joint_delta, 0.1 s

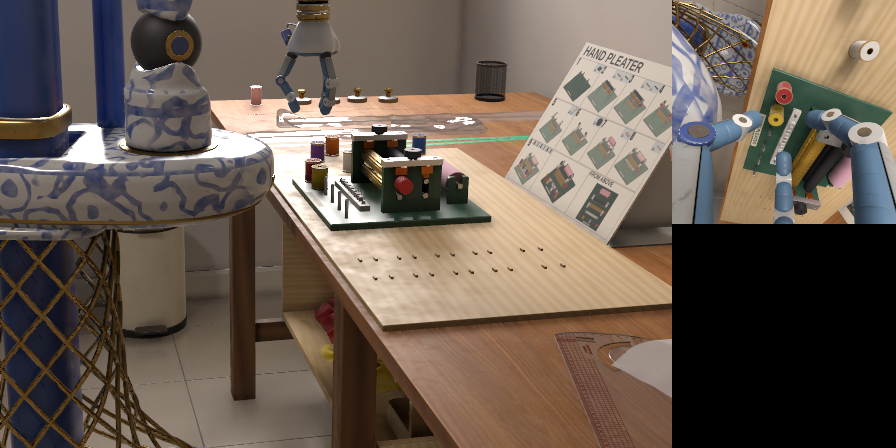R joints -31 4 10 134 -6 43 42, 296 184 963, 3 -5 -100, 100 5 2, 51, tips 0 -34 146, 29 17 147, -29 17 146. Torso joints 536. Base. Camera 306 -1793 1338, 2 96 -29, 100 -1 2

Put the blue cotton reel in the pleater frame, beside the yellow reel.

R502498499502501499496501t500500500i500499500m500500500 B494521500
